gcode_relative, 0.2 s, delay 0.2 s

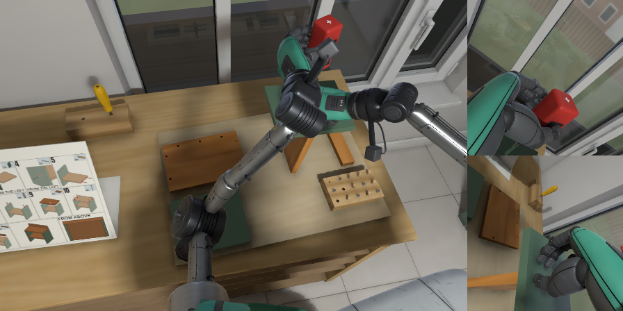R 561 48 249, 36 14 -92, 7 98 18, 15, tips 15 32 125, 24 62 125, 6 62 125, -10 40 66, -21 39 59. L 613 64 445, 74 -63 -25, -65 -76 -3, 38, tips 18 -20 125, 22 -72 126, 3 -73 125, -13 -75 121, -27 -69 109. Base. Camera 82 187 880, 50 4 -87, 10 -99 1

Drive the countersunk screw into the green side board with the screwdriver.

T1 G91 G1 X0.0 Y0.0 Z0.0 A0.0 B0.0 C0.0 S20.0
T1 M100 (thumb) -0.1 -0.9 -0.1
T2 G91 G1 X0.0 Y0.0 Z0.0 A0.0 B0.0 C0.0 S23.0
